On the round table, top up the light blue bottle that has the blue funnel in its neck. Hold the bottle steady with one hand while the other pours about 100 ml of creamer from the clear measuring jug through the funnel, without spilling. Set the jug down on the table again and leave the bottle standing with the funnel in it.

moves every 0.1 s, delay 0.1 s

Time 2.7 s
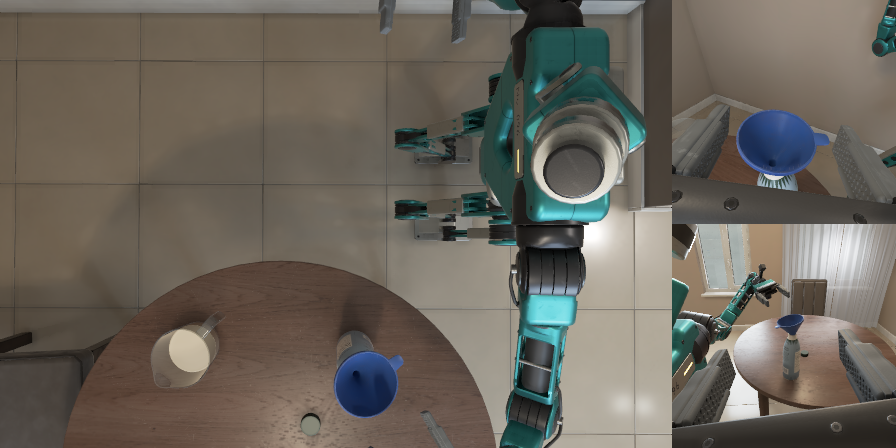C588 R529690322492507401402481506094e530758391 L521726173451522585587521545094e591755170

L489545480499504494500e502486494
L491547485499504494500e501487495
L492549490499503493500e500487495
L494550495499503493500e496492496
L495551499499504494500
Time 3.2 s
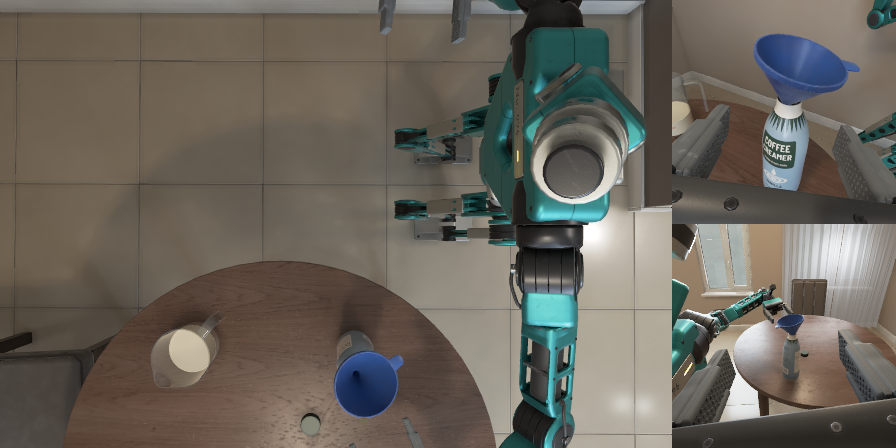C588 R529690322492507401402481506094e530758391 L516752166461528588592510537094e591748167

L497551503499504494500
L498549507499504494500
L499544509499503495500
L500537509499502496500
L500525506499502497500
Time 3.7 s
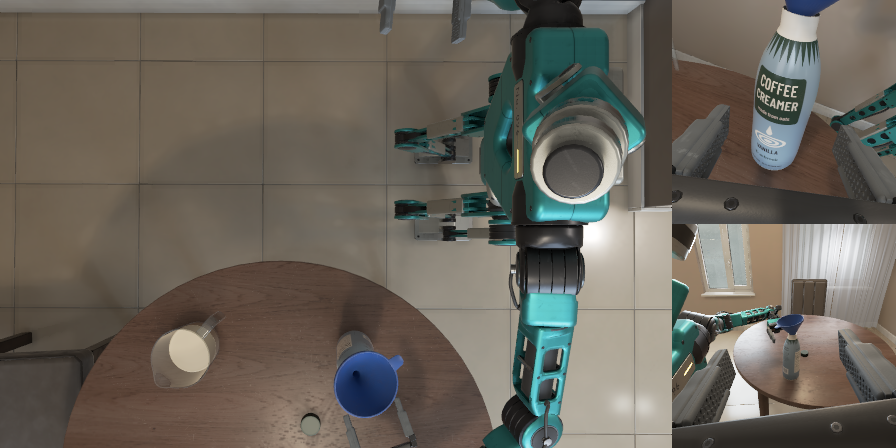C588 R529690322492507401402481506094e530758391 L516778169470532590595501531094e586752169

L500510503
hold
L500500500
hold
hold
L497504507
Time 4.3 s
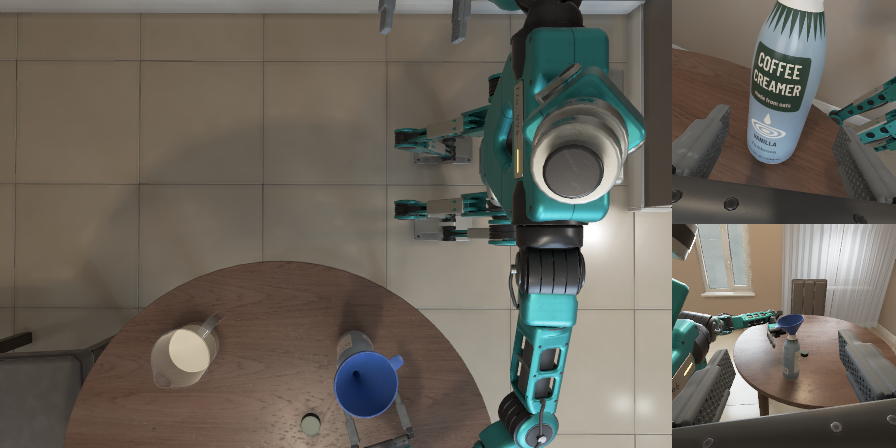C588 R529690322492507401402481506094e530758391 L516781170472533590595500530094e586753169

L493510518
L490513528
L488513533
L488510533
L490505529
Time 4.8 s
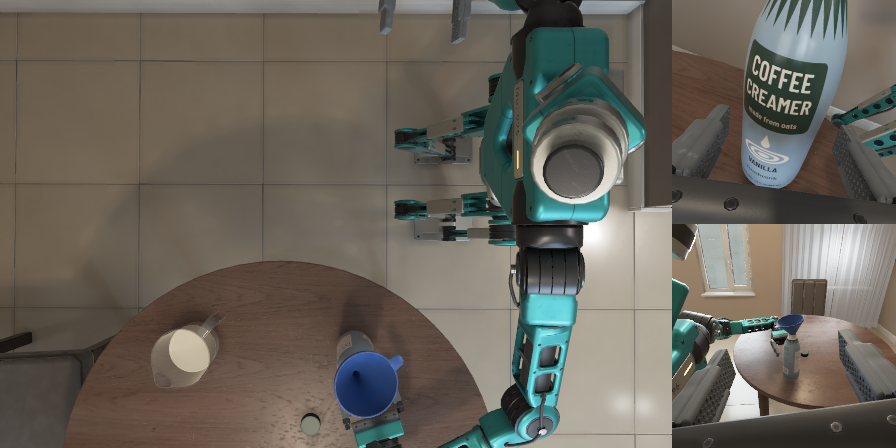C588 R529690322492507401402481506094e530758391 L510787185472533590595500530094e589759172

L492502524
L494501518
L497501511
L499500504
hold
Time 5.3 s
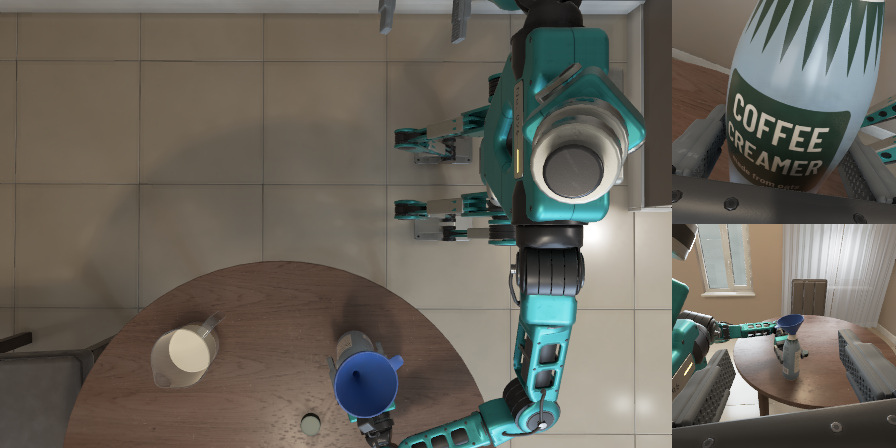C588 R529690322492507401402481506094e530758391 L507787193472533590595500530094e590761173

L500499500501500500484
L500500500
hold
hold
L500500500
hold
